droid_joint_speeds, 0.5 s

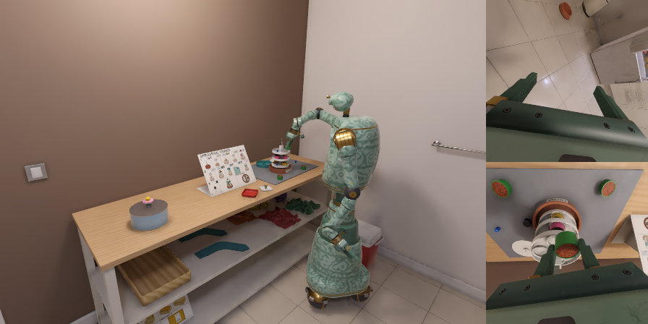R joints 114 56 -111 126 104 -93 112, 440 -256 1100, 33 -9 -94, 24 97 -1, 43. L joints -15 2 4 46 12 -94 61, -77 326 588, -75 26 -60, -18 80 57, 110. Torso joints 406. Base. Camera 128 1799 1621, 31 -90 -30, -95 -32 0

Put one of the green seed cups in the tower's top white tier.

[-0.13, 0.22, 0.09, -0.17, -0.07, 0.19, -0.76, 0.65, 0.00, 0.00, 0.00, 0.00, 0.00, 0.00, 0.00, 0.00, 0.000, 0.000, 0.000, 0.000]
